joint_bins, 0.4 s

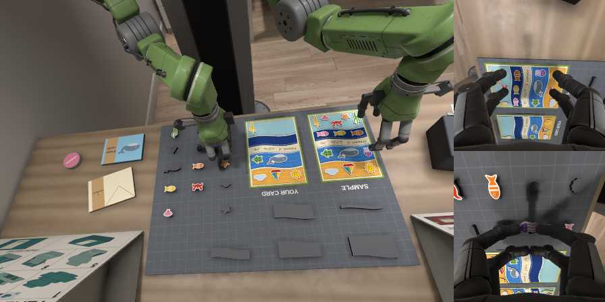R joints -33 -20 61 68 133 136 -17, 400 30 835, 0 8 -100, -100 0 0, 20, tips 19 -19 131, 18 17 131, -18 7 127, -18 -8 127. L joints 31 -14 62 69 68 -157 -143, 422 402 880, 0 0 -100, 100 0 0, 76, tips 18 46 147, 18 -46 147, -18 -46 147, -18 46 147. Torso joints 694. Base. Camera 730 114 1415, -47 -11 -88, 3 99 -15

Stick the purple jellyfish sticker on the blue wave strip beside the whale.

100 194 91 90 139 109 167 11 128 128 128 128 128 128 128 128 128 128 128 128 128 128 128 128 128 128 128 154 128 128 128 128 128 128 128 128 128 128 128 128 128 128 128 128
